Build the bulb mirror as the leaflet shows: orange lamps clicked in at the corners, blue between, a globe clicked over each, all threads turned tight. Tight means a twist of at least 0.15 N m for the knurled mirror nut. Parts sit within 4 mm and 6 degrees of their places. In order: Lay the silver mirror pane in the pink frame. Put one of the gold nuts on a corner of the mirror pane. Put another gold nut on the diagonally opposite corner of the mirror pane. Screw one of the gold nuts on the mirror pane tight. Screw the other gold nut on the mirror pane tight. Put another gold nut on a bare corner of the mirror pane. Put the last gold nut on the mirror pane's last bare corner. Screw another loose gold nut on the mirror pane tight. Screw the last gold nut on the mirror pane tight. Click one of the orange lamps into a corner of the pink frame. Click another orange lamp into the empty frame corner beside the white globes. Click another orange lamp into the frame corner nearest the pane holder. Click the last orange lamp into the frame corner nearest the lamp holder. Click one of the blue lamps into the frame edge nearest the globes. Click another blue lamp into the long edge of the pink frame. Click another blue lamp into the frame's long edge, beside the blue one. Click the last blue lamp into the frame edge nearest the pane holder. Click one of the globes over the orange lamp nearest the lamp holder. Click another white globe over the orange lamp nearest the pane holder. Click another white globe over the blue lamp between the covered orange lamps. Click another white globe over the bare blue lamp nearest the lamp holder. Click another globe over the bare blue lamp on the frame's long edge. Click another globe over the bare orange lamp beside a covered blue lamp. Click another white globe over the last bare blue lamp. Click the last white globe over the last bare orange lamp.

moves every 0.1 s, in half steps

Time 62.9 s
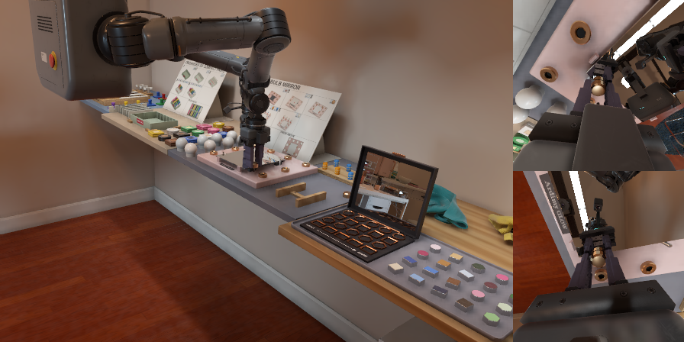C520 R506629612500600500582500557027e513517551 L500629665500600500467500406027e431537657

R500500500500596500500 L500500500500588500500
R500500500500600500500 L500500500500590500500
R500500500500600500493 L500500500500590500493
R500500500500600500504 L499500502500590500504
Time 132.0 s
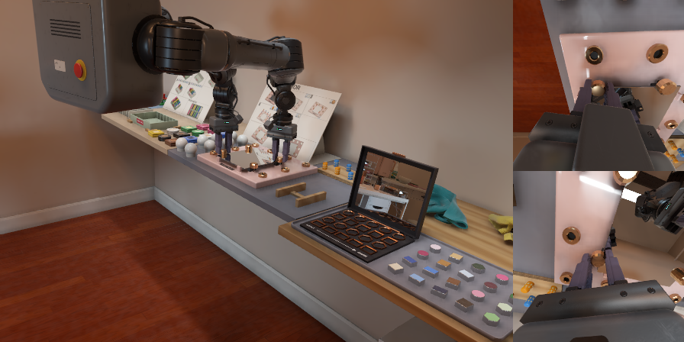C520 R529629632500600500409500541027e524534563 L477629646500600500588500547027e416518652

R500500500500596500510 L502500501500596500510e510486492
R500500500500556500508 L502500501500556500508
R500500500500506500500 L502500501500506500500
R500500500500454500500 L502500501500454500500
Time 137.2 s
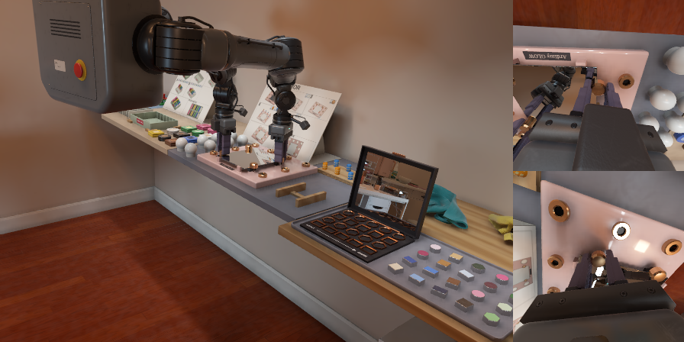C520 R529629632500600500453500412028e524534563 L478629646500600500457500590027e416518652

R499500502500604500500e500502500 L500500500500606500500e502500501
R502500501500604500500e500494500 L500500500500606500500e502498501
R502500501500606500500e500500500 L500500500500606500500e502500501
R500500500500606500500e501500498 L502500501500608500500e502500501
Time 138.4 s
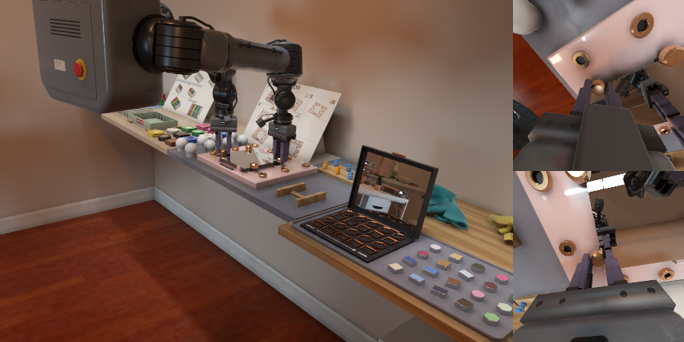C520 R529629632500600500436500577026e524537563 L478629646500600500600500503027e417515650

hold
R500500500500502500512 L502500501500502500511
hold
hold
hold
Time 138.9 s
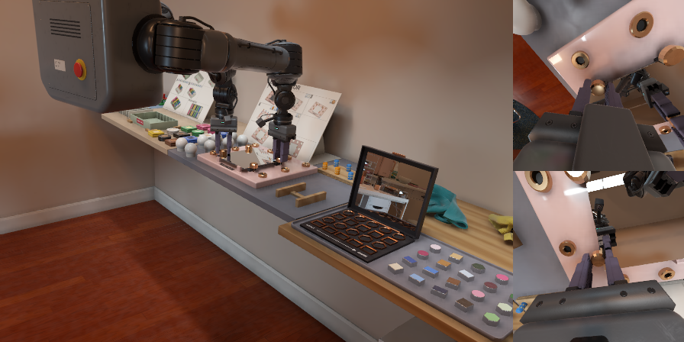C520 R529629632500600500437500577034e524537563 L478629646500600500600500502036e417515650

hold
hold
R500496500 L497496501
R502476497502498501500e513476494 L495478501500498500500
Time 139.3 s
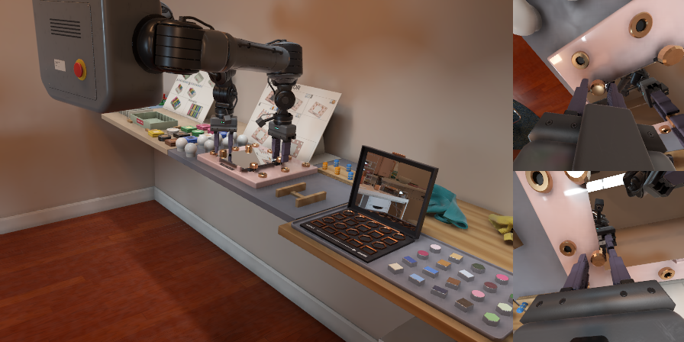C520 R529628631500600500437500577038e524537563 L477628646500600500600500502038e417515650

R503454488502494501500e525454485 L490458506500496500500
R510444460500486500500e543442458 L472448516500484500500
R515446428500476500500e557440432 L451450527500472500500
R518456411500470500500e559438417 L437460532499468502500
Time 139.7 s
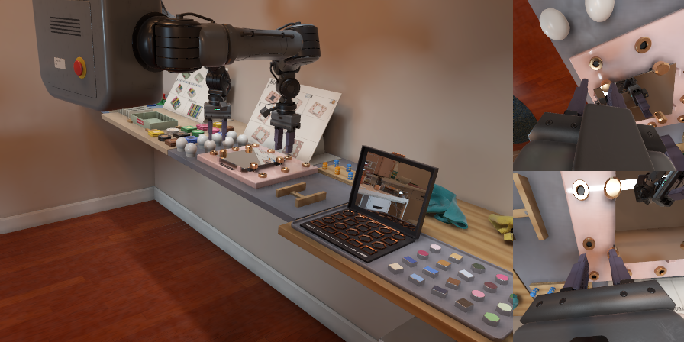C520 R532616620500600501426500568038e533525553 L469617651500600500598500517038e409508654

R520466405500470500500e550442413 L432470536499466502500
R518472399497470501500 L426476537500466500500
R519466402499470502500 L427472540500466500500
R521470410499472502500 L429476541499466502500e417504525
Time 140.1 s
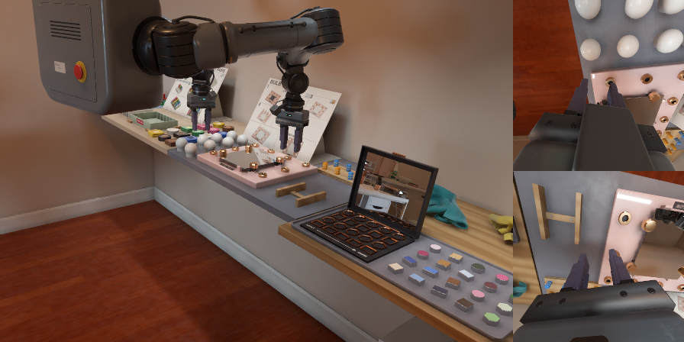C520 R536609598500600501413500549038e543515532 L454611660500600500590500543038e391504660

R521478415497474501500 L428478539499466502500
R515492432498478499500 L425478539500468500500
R508506451500484500500 L431482538500470500500
R504506474 L443494529499474502500
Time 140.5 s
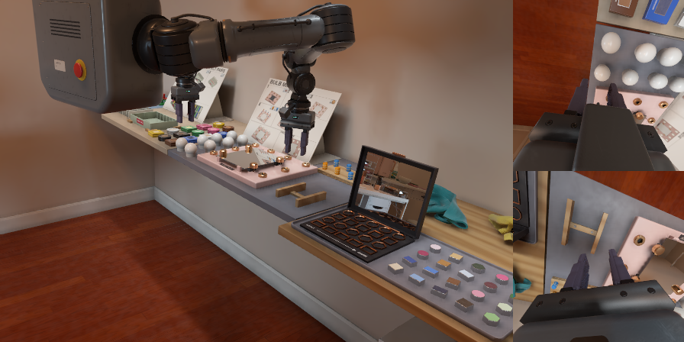C520 R538608585500600501407500536038e547513517 L438607668500600500577500563038e373505664

L462506521500480500500
L481508512502488501500
L493504503
hold
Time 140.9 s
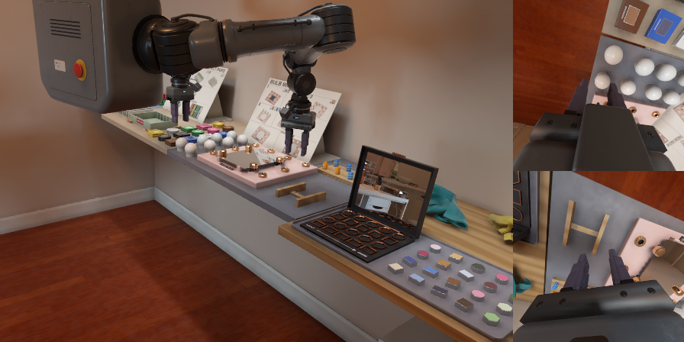C520 R539608585500600500407500536038e547513516 L434608670500600500572500569038e368506664

R500500500500498500500
hold
hold
B500500501
B500499507
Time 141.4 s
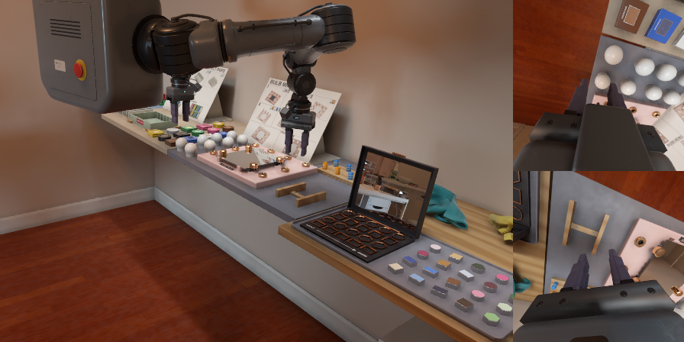C520 R538608585500600500406500535038e547513517 L434608670500600500572500569038e368506664

B499499518
B499498531
B498497543
B498496553
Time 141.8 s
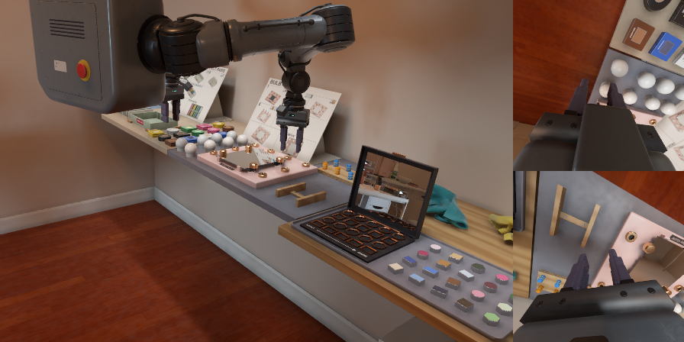C520 R534608595500600501404500526038e549513528 L422608671500600500566500575038e357506659

B498495561
B497494567
B497494572
B497495573
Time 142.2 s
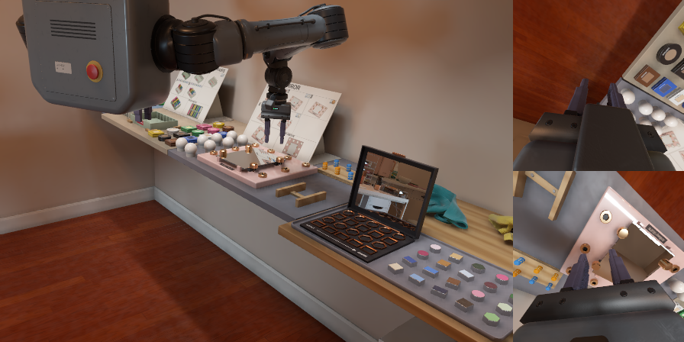C520 R520608617500600500400500506038e548513554 L395608668500600500549500587038e334506643

B498495573
B498495570
B497495565
B497495557
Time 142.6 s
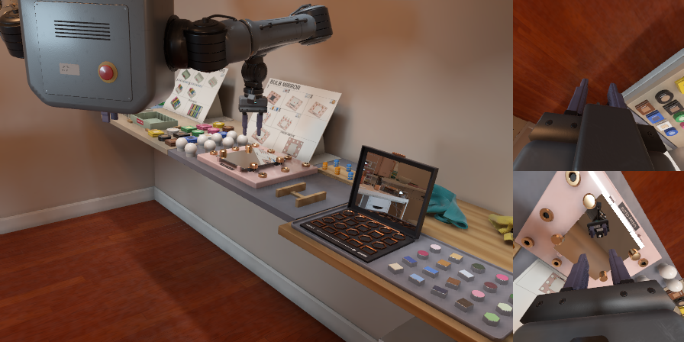C520 R500608637500600500401500484038e542513582 L368608659500600500529500596038e313506621

B498496547
B499497537
B499498526
B500499513
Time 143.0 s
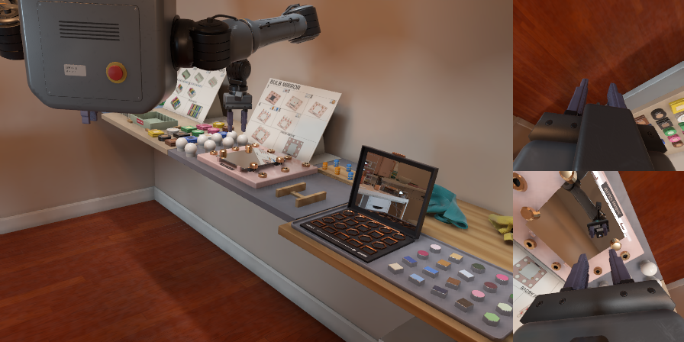C520 R488608645500600500404500472038e536513596 L354608652500600500517500599038e304506607

hold
hold
hold
hold
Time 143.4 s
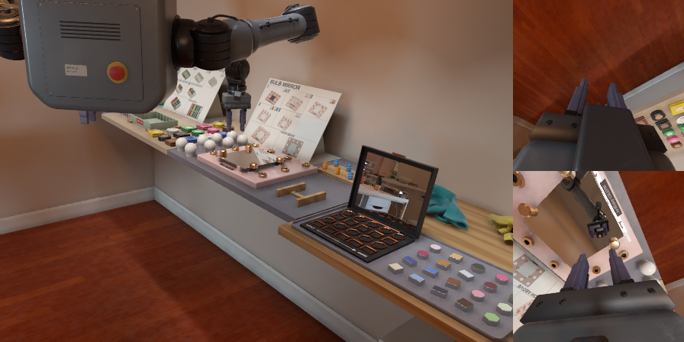C520 R488608646500600500404500472038e536513596 L353608652500600500517500599038e304506607

hold
hold
R524504498500490500496
R551510496500480500500
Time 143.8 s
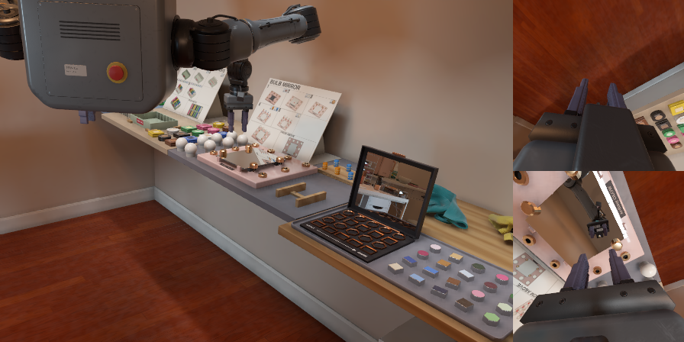C520 R491609645500600500406500467038e537513595 L353608652500600500517500599038e304506607

R574514493500472500500
R587518491500466500500
R591518492500464500500e534506459
R591518492500464500500e532502458
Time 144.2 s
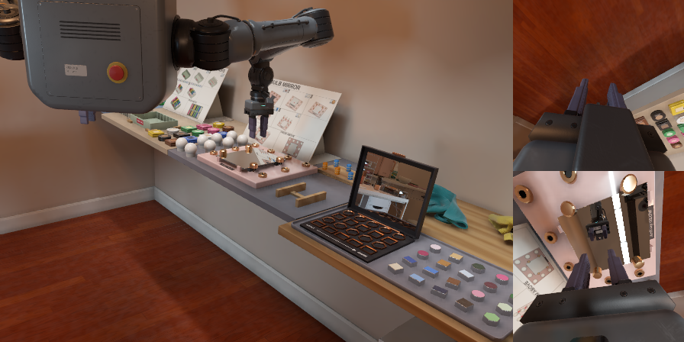C520 R511613643499600500417500443034e545515586 L353608652500600500517500599038e304506607

R591516492500464500500e528504461
R592518490499464497500e522504467
R593518493501464498500
R592518494500464500500
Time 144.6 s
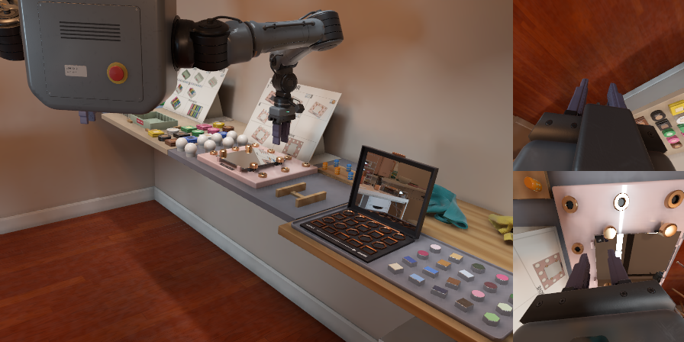C520 R531617641499600500436500423034e550516578 L353608652500600500517500599038e304506607

R591518492500464500500e520524470
R591518492501464498500
R592520490501464498500
R591518492500464500500
